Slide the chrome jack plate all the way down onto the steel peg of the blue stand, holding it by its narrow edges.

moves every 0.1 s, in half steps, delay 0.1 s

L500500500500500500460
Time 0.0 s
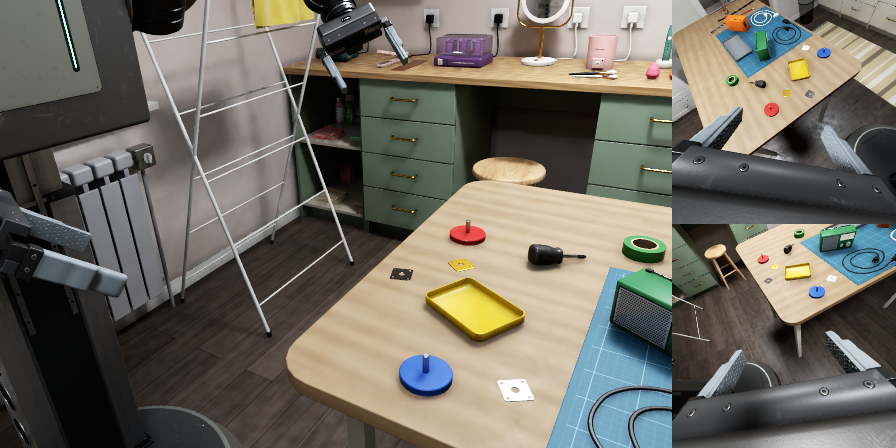C525 R439559358561564546562497422110e351535293 L512543491539566436408534479110e437478573

L502510488499502503460
L502524471498508505460
L505544447497512508460
L509560431496516511461
L511570421495520513500
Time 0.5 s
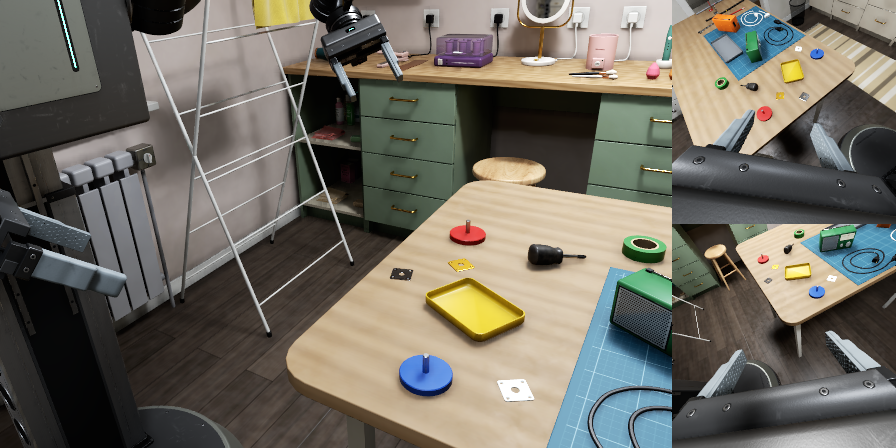C525 R439559358561564546562497421110e351535293 L513549484533567433406530484071e444481572

L510574417496522515500
L509574420496520515500
L508576422495520513500
L508576424495520513500
L507578427495518513500
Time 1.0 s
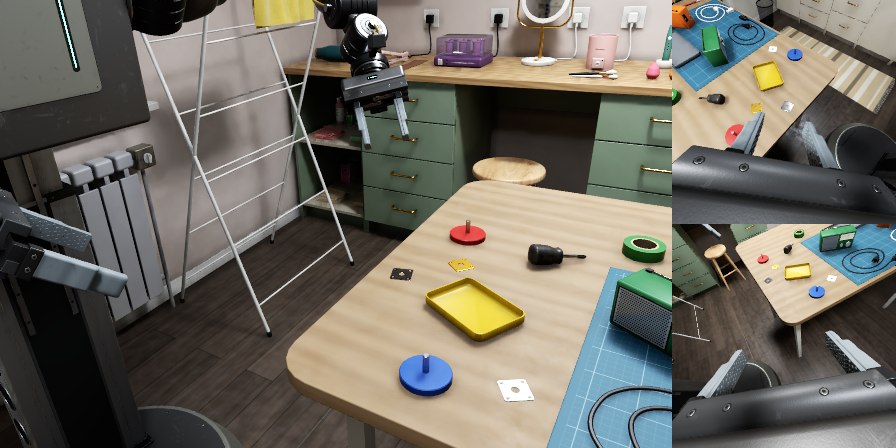C525 R439559358561564546562497421110e351535293 L515570462509566426401516502054e475497561

L507580427495518513500
L508582429495520513500
L507584431495520513500
L507586436495520513500
L506582443497518512500
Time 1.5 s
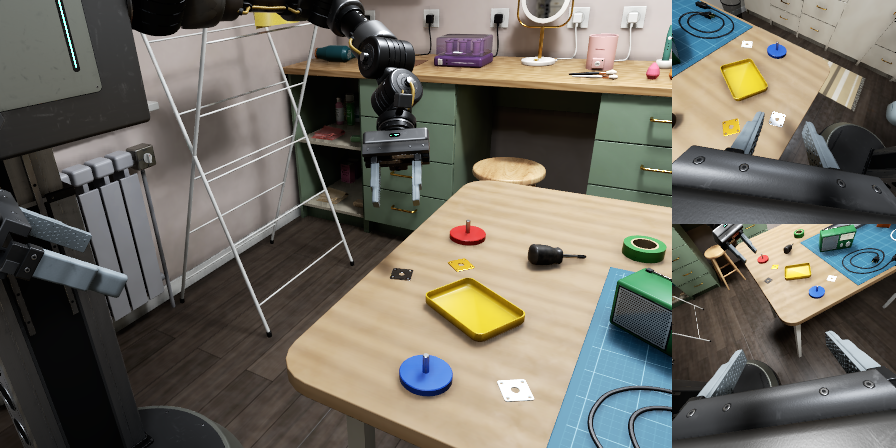C525 R439559358561564546562497421110e351535293 L517588446490563423402506517054e491511548

L506576449496514511500
L504566459496510506500
L503552472499504503500e519532459
L502532484
L501512493
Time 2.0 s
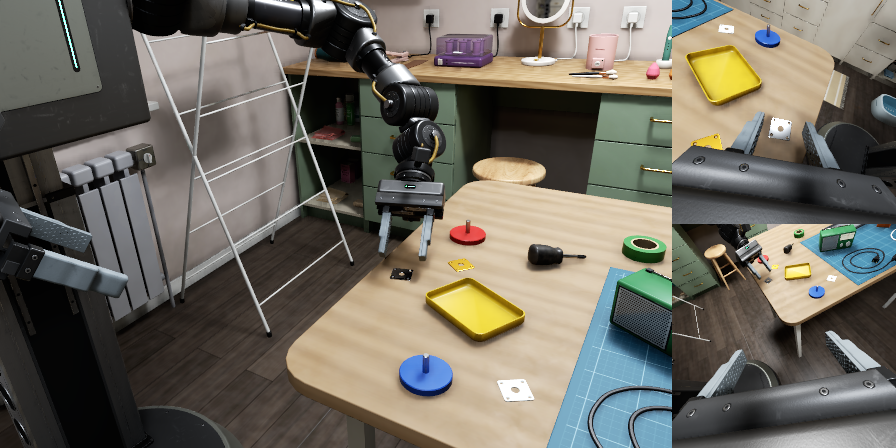C525 R439559358561564546562497422110e351535293 L518606435479560423404500526054e500526531

hold
hold
hold
L500500500
L499504498
L498508496
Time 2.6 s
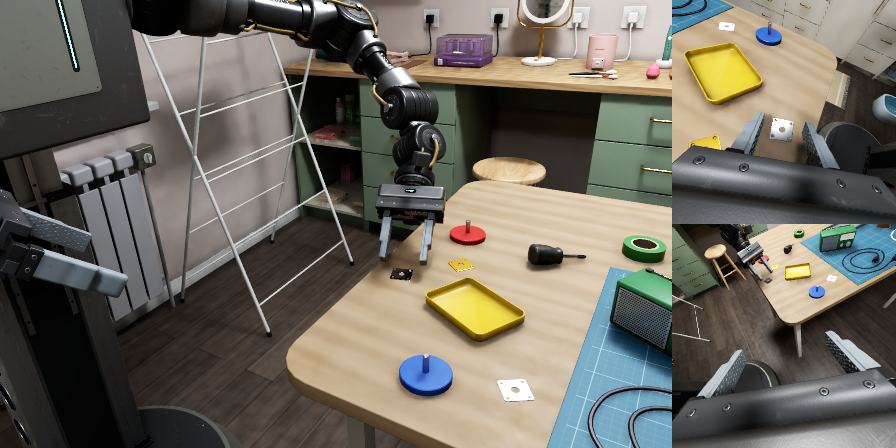C525 R439559358561564546562497422110e351535293 L518606435479560423403500526054e500527531

L497510497500498500500
L497510497
L498510496
L498510496
L498512496
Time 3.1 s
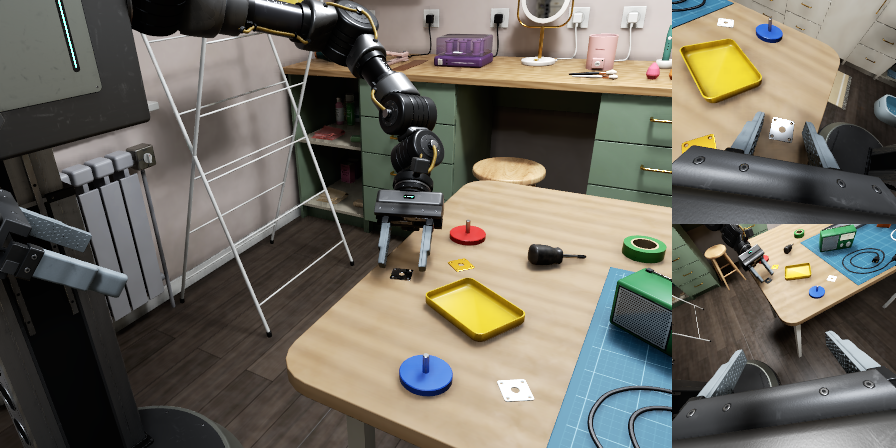C525 R439559358561564546562497422110e351535293 L518609434480560423403500525054e500528530

L497512497
L497510497
L498510496
L500500500
hold
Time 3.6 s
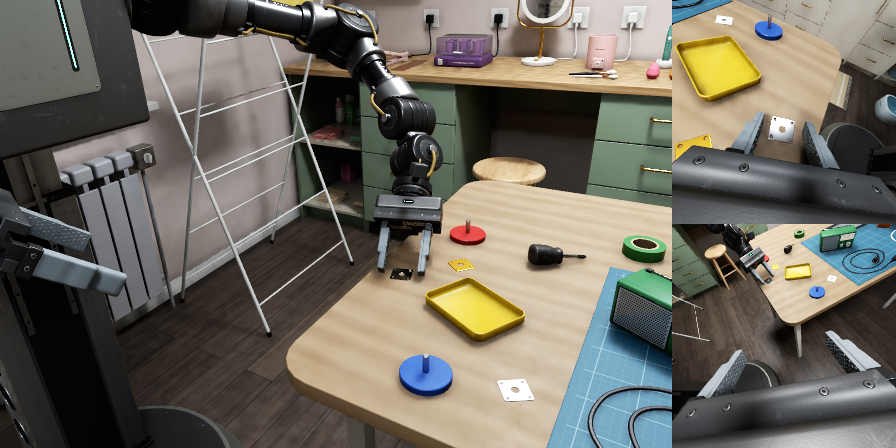C525 R439559359561564546562497422110e351535293 L517610433480560422403500525054e500529529

hold
hold
hold
hold
L500502500500498500460
L500504500500498500460
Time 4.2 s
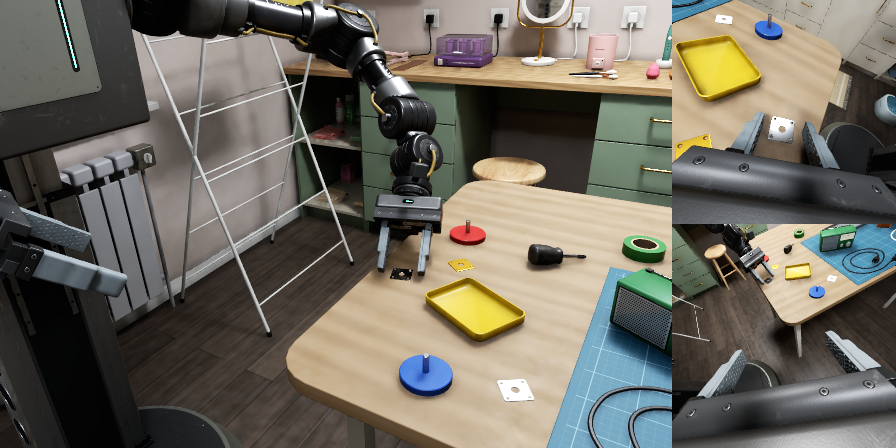C525 R439559358561564546562497422110e351535293 L517610433480560423403500525054e500529529

L500504500500500500460
L500504500500500500460
L500504500500500500467
L500504500
hold
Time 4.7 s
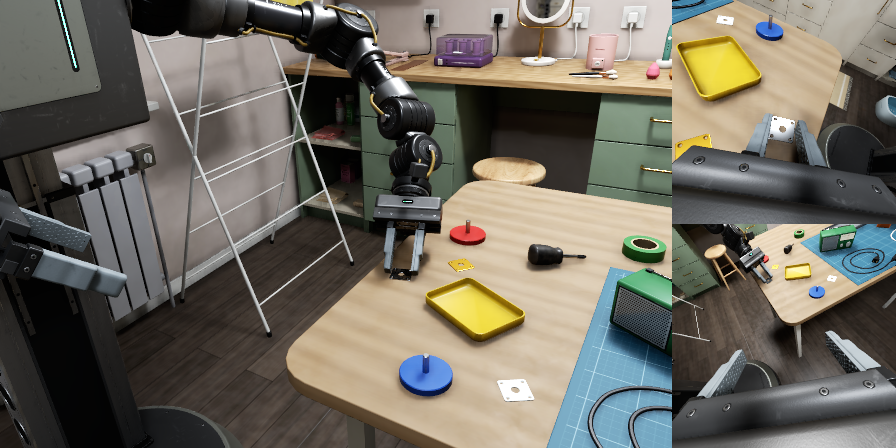C525 R439559358561564546562497422110e351535293 L517610433480559422403500525033e500529530

hold
L499484494
L502462484502498499500
L504436463500494500500
L500428445500490500500
L502438425500488500500
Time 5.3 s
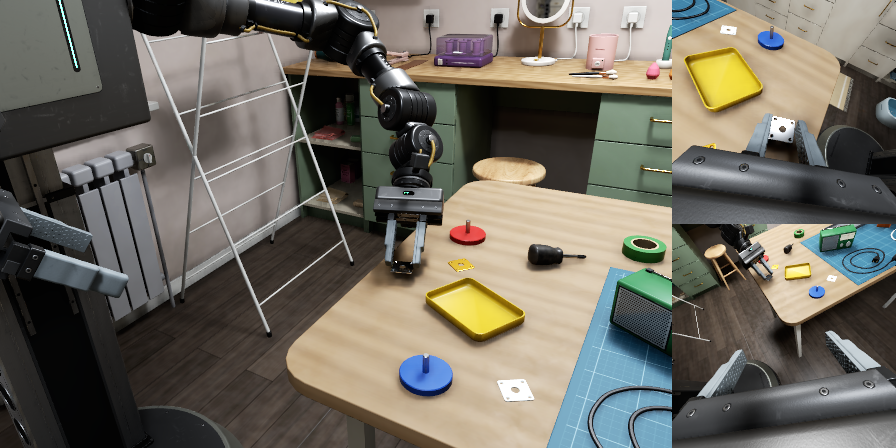C525 R439559359561564546562497422110e351535293 L518604430482560422403500523033e501527530

L503458411500486500500
L503478403500486500500
L504490398500486500500
L504496398500486500500
L504498398500486500500
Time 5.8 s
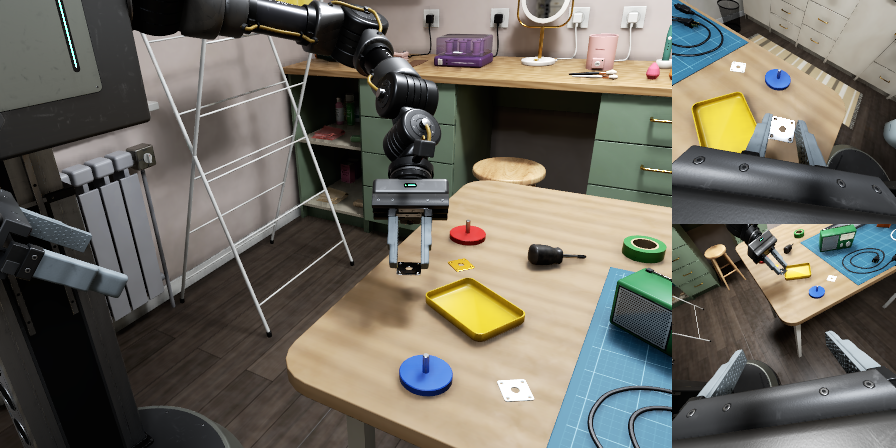C525 R439559358561564546562497422110e351535293 L518594406492560421401500510033e507531515

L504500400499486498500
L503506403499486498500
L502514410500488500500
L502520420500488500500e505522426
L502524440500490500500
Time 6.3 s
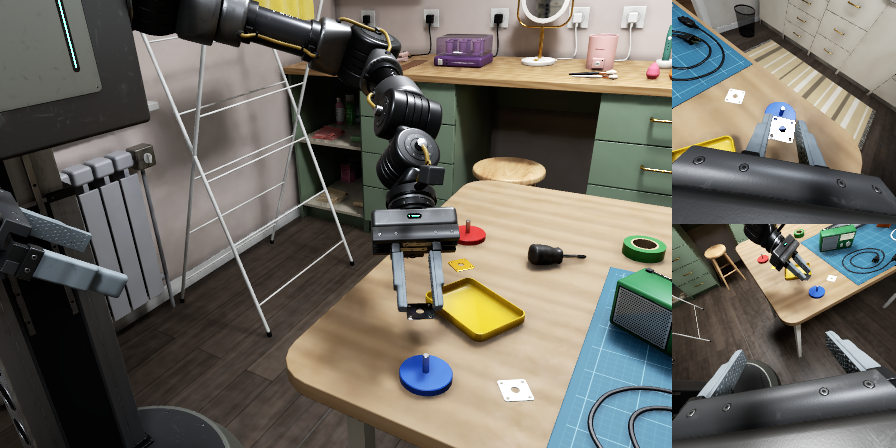C525 R439559358561564546562497422110e351535293 L519596381500560420400500499033e509538495

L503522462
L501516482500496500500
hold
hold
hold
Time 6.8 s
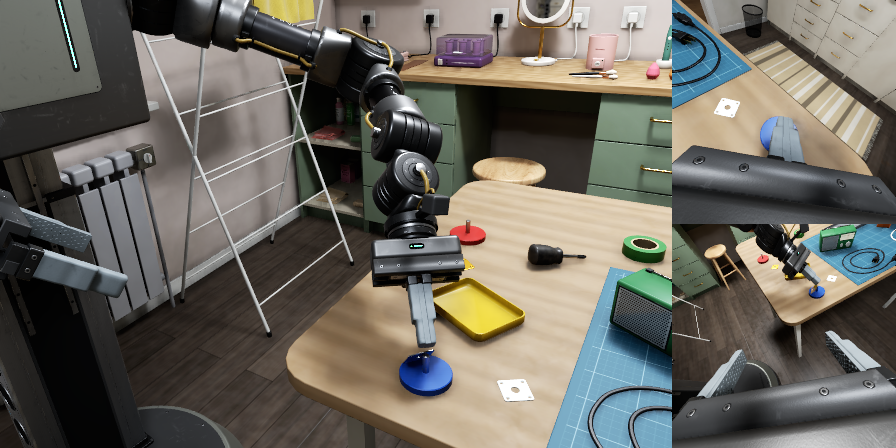C525 R439559358561564546562497422110e351535293 L520600374504560420400500495000e509540489

hold
L499500503500492500540
L497500508500484500540
L494500511500474500540
L491500515500468500540
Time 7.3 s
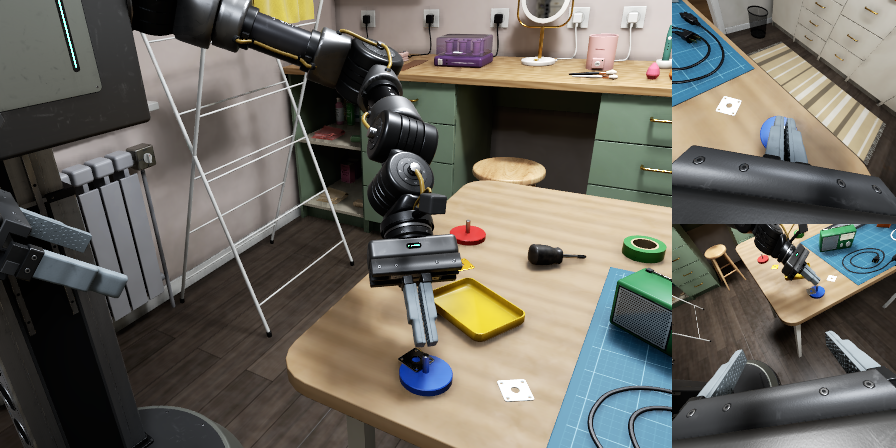C525 R439559358561564546562498422110e351535293 L519600375508560420401500490010e509541491

L492498517500464500529
L492498517500464500500
L492498517500466500500
L491500515500470500500
L494500511499478498500
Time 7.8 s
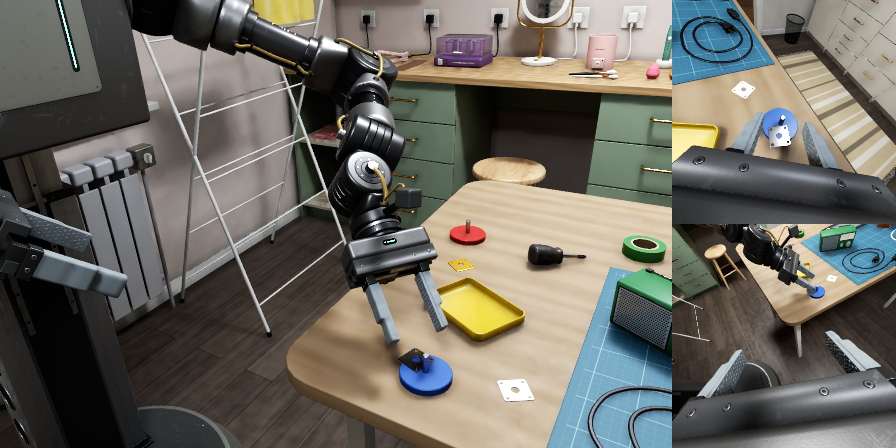C525 R439559358561564546562497422110e351535293 L517599379531560426408499461054e506546493

L496500506499484498500
L499500503502490499500
hold
L500500500
hold
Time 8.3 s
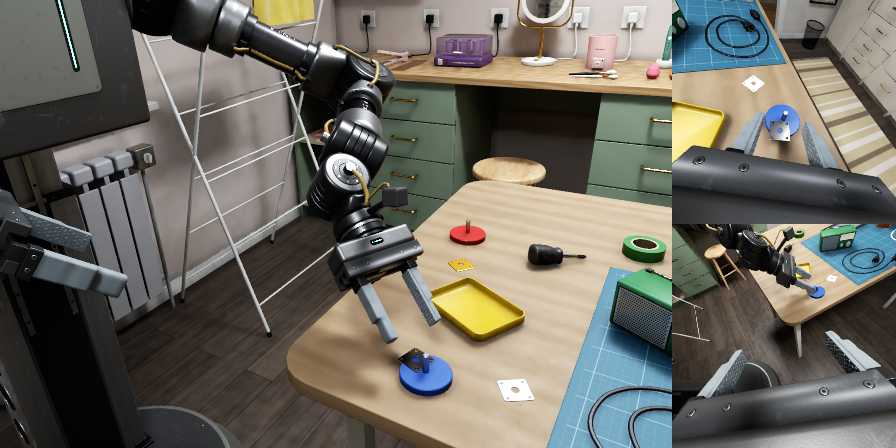C525 R439559358561564546562497422110e351535293 L517599380540560431414500450054e505548493

hold
L502506499500494500486
L503512497500488500500
L504520494500482500500
L506524493500480500500
L506520493500482500500
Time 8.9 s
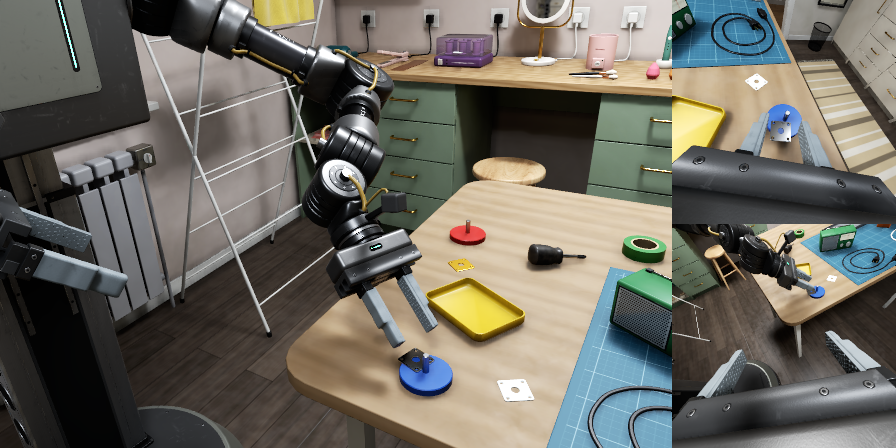C525 R439559358561564546562497422110e351535293 L517602379546560435418500442040e503552489

L504512494500486500500
hold
L500504500
hold
hold
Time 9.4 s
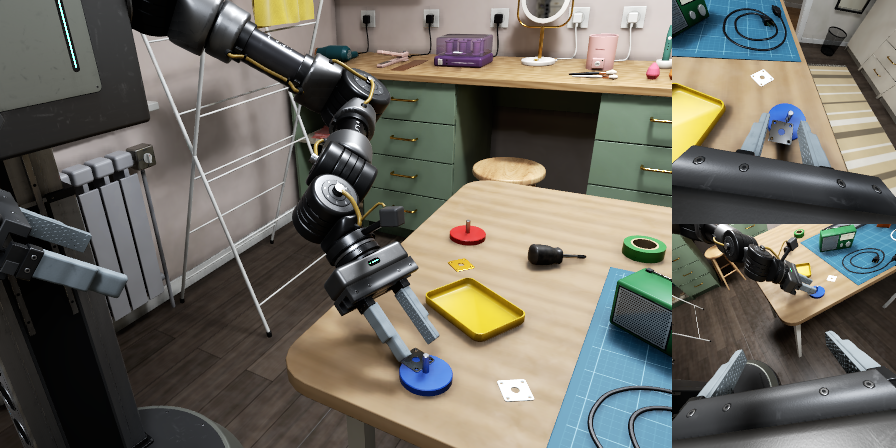C525 R439559358561564546562497422110e351535293 L518605379551560439423500436040e502554487

hold
L500500500
L501502497
L501506497
L501508497
L501508497
L501506497
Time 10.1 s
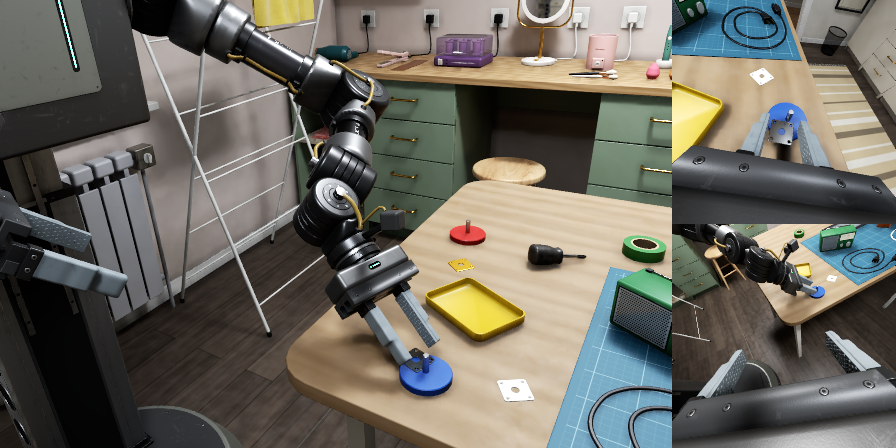C525 R439559358561564546562497422110e351535293 L518606378551561439423500436040e502554486

L502506499
L502508499
L500508500
L497508499
L500500500
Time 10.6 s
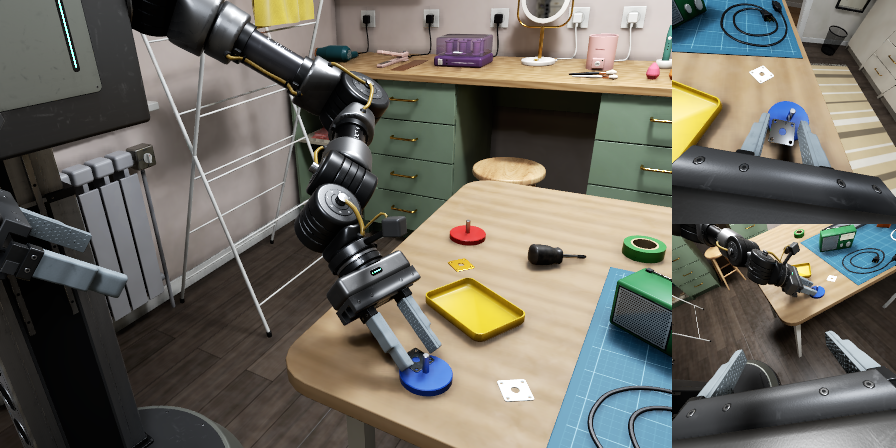C525 R439559358561564546562497422110e351535293 L519608378551560439423500436040e501555486

hold
hold
hold
hold
hold
L498502501500500500460
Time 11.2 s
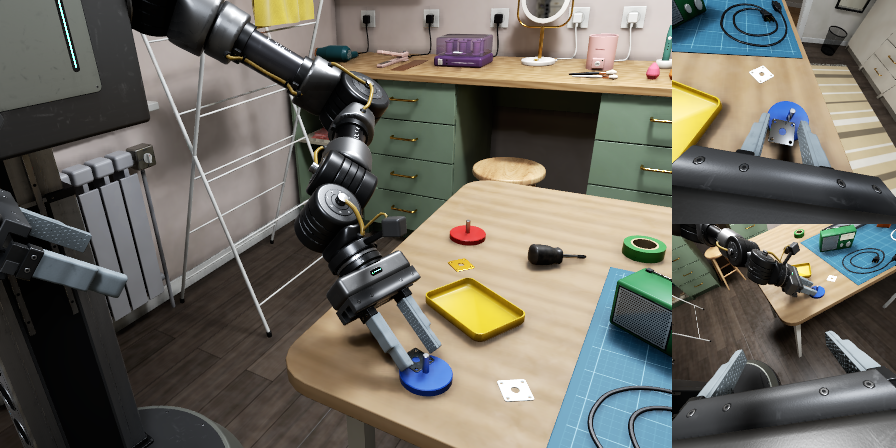C525 R439559358561564546562497422110e351535293 L519608378551560439423500436040e502555486

L500504500
hold
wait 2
L498498501
L498490501
L499480503
